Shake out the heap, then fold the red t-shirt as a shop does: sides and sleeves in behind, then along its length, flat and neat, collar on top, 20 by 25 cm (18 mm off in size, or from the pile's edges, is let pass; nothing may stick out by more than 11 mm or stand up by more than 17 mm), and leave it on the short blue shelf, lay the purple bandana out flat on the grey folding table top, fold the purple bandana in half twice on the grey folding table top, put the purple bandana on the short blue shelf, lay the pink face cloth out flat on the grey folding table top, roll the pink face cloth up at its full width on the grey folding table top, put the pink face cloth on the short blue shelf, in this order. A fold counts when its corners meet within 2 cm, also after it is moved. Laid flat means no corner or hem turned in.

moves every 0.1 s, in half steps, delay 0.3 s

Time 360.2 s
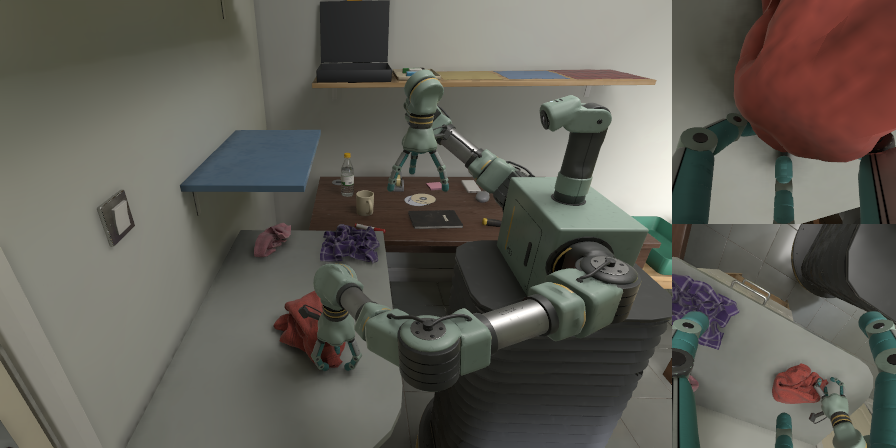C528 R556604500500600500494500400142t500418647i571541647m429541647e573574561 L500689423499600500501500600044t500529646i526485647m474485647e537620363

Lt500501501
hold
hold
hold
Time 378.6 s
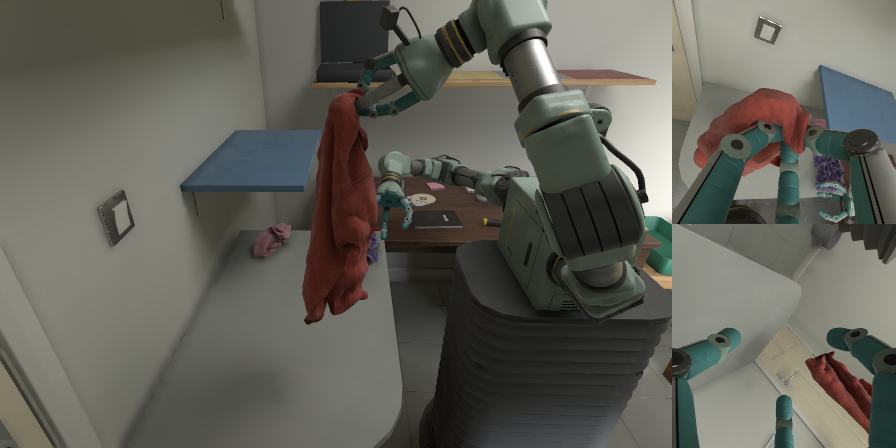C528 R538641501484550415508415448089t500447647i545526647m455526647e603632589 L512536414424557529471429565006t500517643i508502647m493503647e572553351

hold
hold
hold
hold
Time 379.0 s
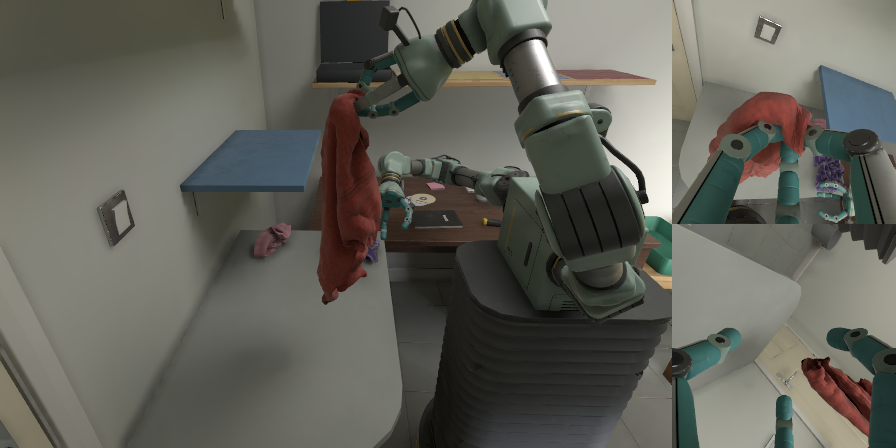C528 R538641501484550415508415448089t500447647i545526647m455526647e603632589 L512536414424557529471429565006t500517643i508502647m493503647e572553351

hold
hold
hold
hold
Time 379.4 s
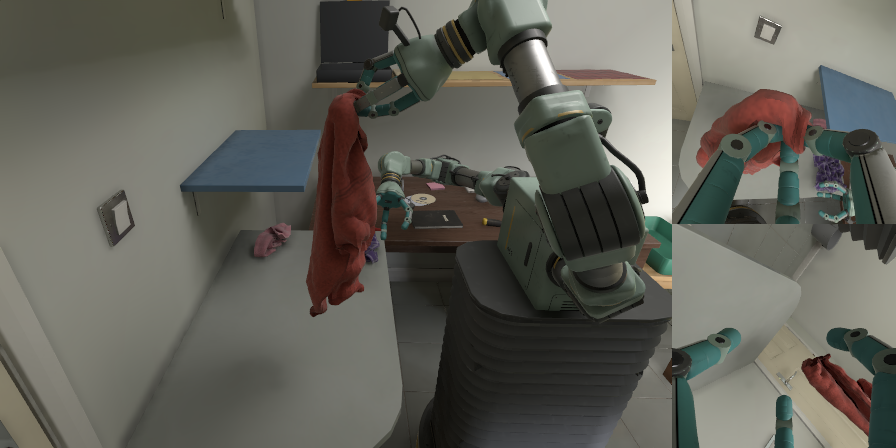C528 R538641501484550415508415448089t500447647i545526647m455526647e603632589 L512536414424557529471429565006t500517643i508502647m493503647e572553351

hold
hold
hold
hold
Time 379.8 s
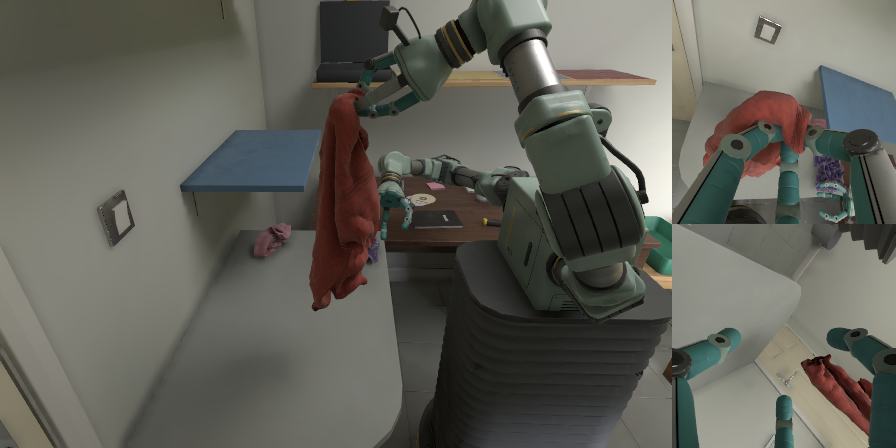C528 R538641501484550415508415448089t500447647i545526647m455526647e603632589 L512536414424557529471429565006t500517643i508502647m493503647e572553351

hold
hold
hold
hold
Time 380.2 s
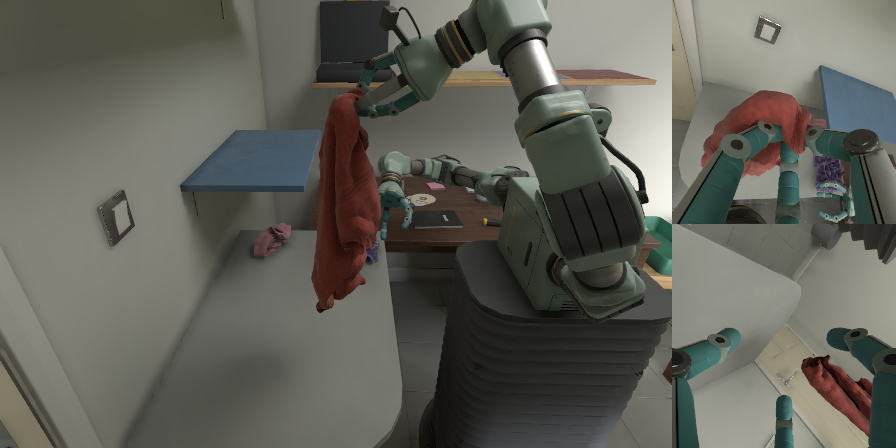C528 R538641501484550415508415448089t500447647i545526647m455526647e603632589 L512536414424557529471429565006t500517643i508502647m493503647e572553351

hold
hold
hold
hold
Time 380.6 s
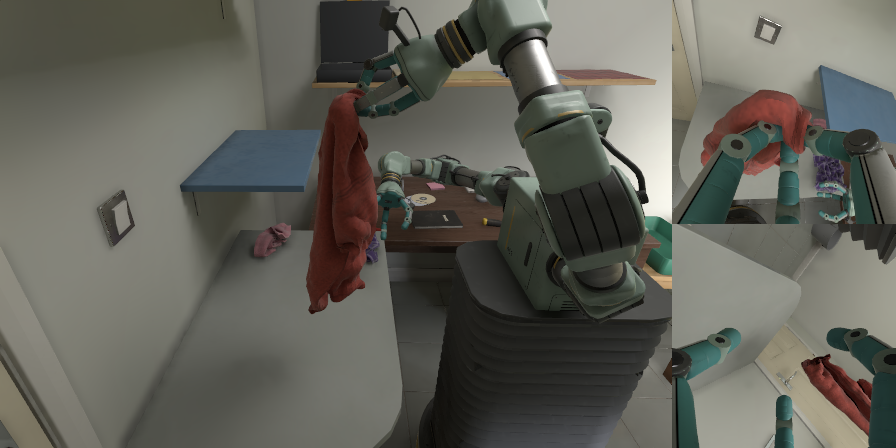C528 R538641501484550415508415448089t500447647i545526647m455526647e603632589 L512536414424557529471429565006t500517643i508502647m493503647e572553351

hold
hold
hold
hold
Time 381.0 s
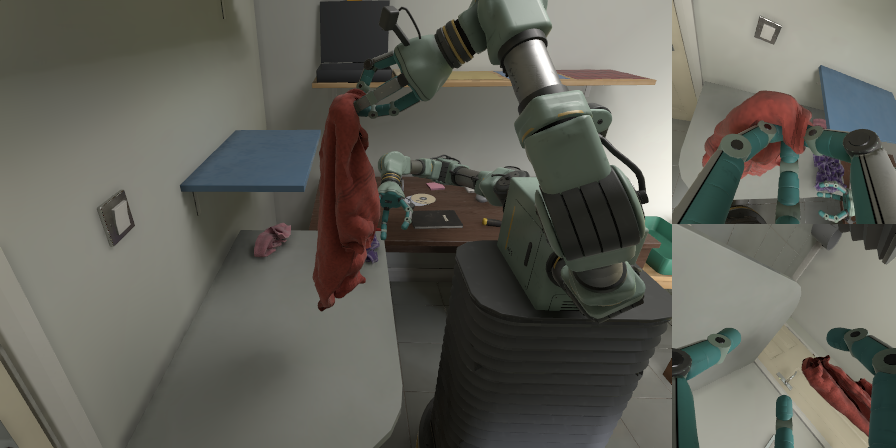C528 R538641501484550415508415448089t500447647i545526647m455526647e603632589 L512536414424557529471429565006t500517643i508502647m493503647e572553351

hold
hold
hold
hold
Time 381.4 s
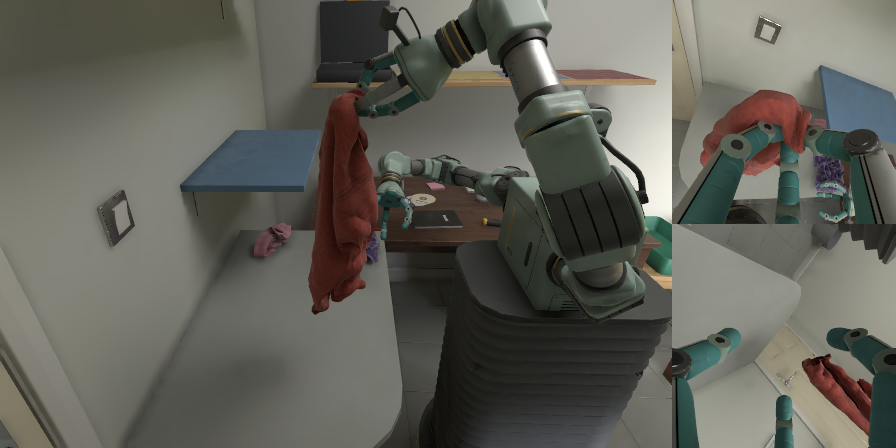C528 R538641501484550415508415448089t500447647i545526647m455526647e603632589 L512536414424557529471429565006t500517643i509502647m493503647e572553351

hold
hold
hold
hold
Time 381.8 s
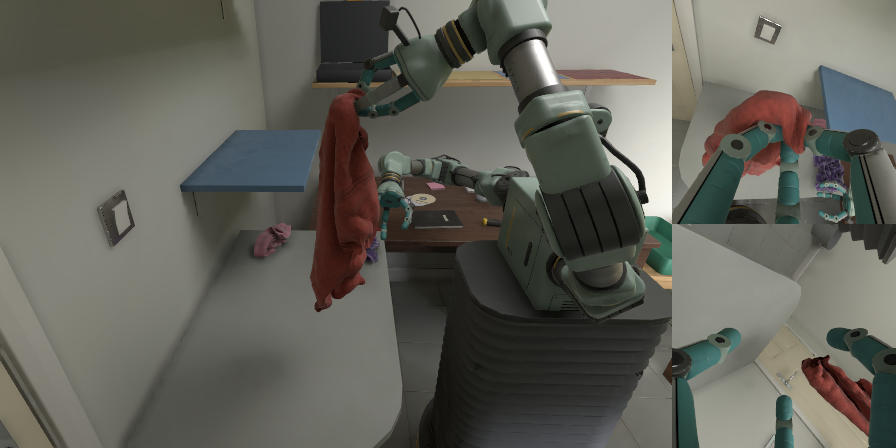C528 R538641501484550415508415448089t500447647i545526647m455526647e603632589 L512536414424557529471429565006t500517643i509502647m493503647e572553351

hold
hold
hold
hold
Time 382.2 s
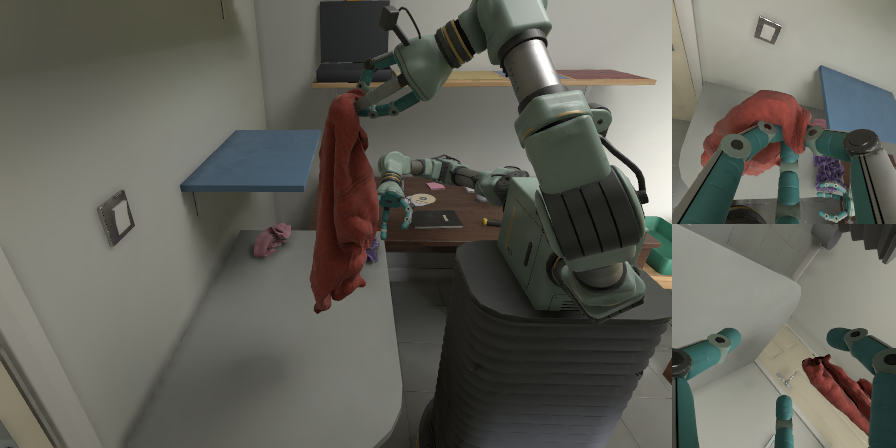C528 R538641501484550415508415448089t500447647i545526647m455526647e603632589 L512536414424557529471429565006t500517643i509502647m493503647e572553351

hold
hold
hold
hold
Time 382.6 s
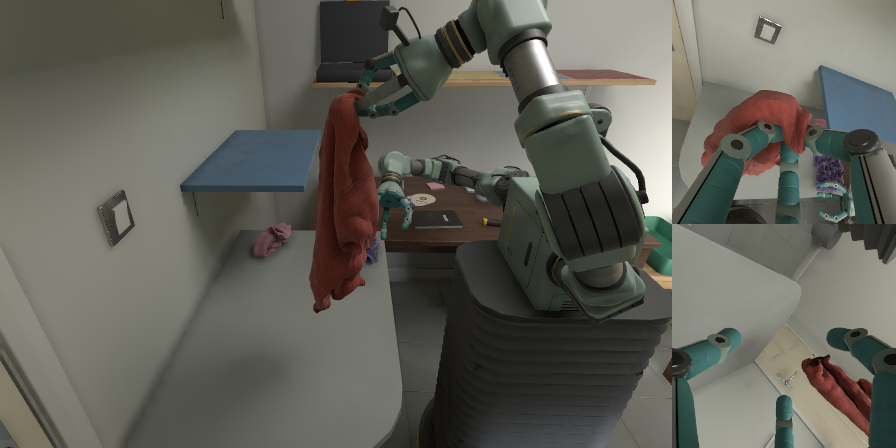C528 R538641501484550415508415448089t500447647i545526647m455526647e603632589 L512536414424557529471429565006t500517643i509502647m493503647e572553351

Re499490502
Re502474505
Re503464506
Re505460507
Re505458507
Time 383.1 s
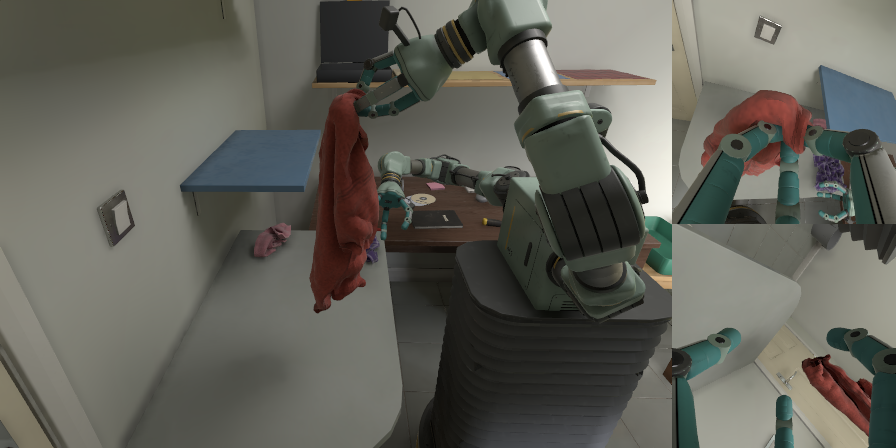C528 R538641501484550415508415448089t500447647i545526647m455526647e603632589 L512536414424557529471429565006t500517643i509502647m493503647e572553351

Re503464504
Re503466504 Le493504505
Re499468502
Re499468502
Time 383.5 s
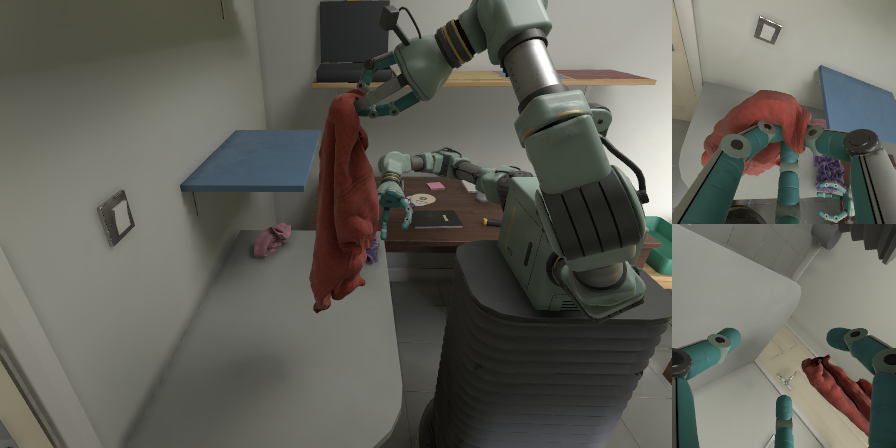C528 R538641501484550415508415448089t500447647i545526647m455526647e604625590 L512536414423557529471429565006t500517643i509502647m493503647e572553351

Re500468500 Le497500501
Re500466500 Le500500500
Re500468500 Le499504502
Re498470499
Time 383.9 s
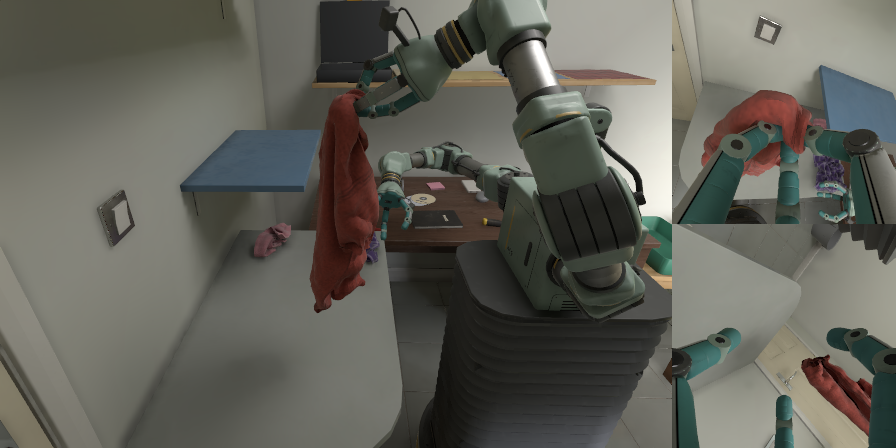C528 R538641501484550415508415448089t500447647i545526647m455526647e605619591 L512536414424558529471429565006t500517643i509502647m493503647e572553351

Re499468497
Re498470499
Re496466495
Re496466495
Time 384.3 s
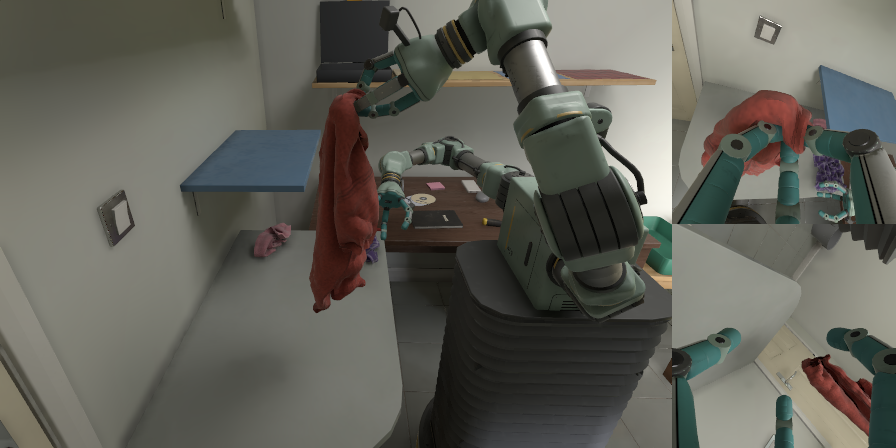C528 R538641501484550415508415448089t500447647i545526647m455526647e606614591 L512536414424557529471429565006t500517643i509502647m493503647e572553351

Re497466496
Re496468495
Re497466496
Re493460492
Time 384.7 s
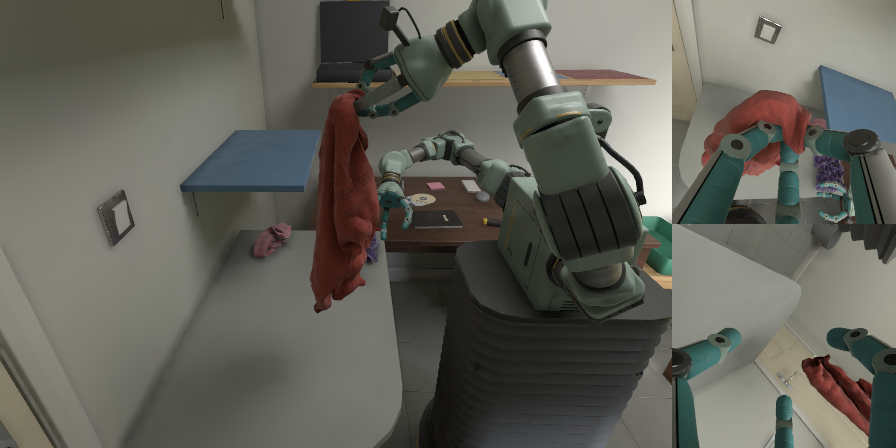C528 R538641501484550415508415448089t500447647i545526647m455526647e606608591 L512537414424557529471429565006t500517643i509502647m493503647e572553351

R501498494500500504500t500508500i493496500m507496500 L502500496500498500500
R496498486500500509500t500512500i490494500m510494500 L499500497500496500500
R491498475500500516500t500512500i490494500m510494500 L498504499500490500500
R483500464501500523500t500512500i489494500m510494500 L496508500500486500500
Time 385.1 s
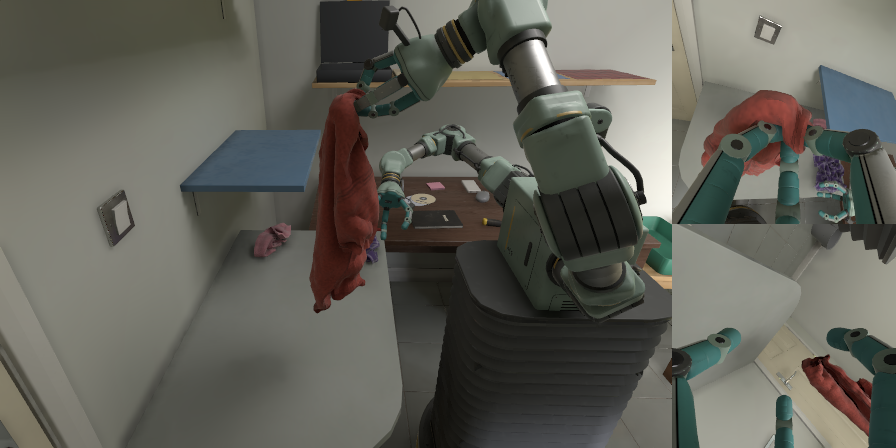C528 R538641501484550415508415448089t500447647i545526647m455526647e606603590 L512536414424557529471429565006t500517643i509502647m493503647e572553351

R479500455501500528500t500504499i495497499m505497499 L495512502500484500500
R477500451502502530500t500512497i484491496m516491496 L493512501500482500500
R479500447501502532500t500502499i497499499m502499499 L493512501499482502500
R478500449501502532500t500509498i489494497m510494497 L493512501499482502500
